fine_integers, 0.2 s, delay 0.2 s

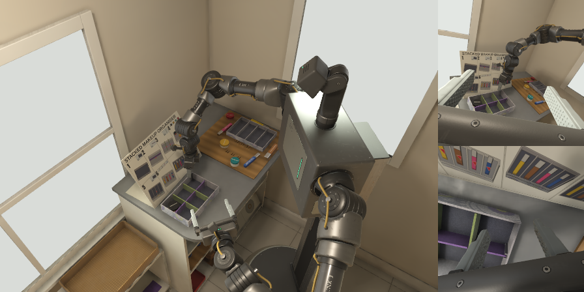R 498 -365 92, 4 -5 -100, -19 -98 4, 68. L 435 115 425, 18 -98 -7, -98 -19 8, 110. Base. Camera 479 778 1381, -8 -71 -70, -99 11 0
49779,-36501,9165,30798,-2902,681,6837,43484,11499,42546,14340,-10916,12482,11000,0,0,0

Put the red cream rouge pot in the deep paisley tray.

44644,-45809,9049,30292,-5185,1075,6837,43483,11456,42548,14347,-10919,12480,11000,0,-3,-2
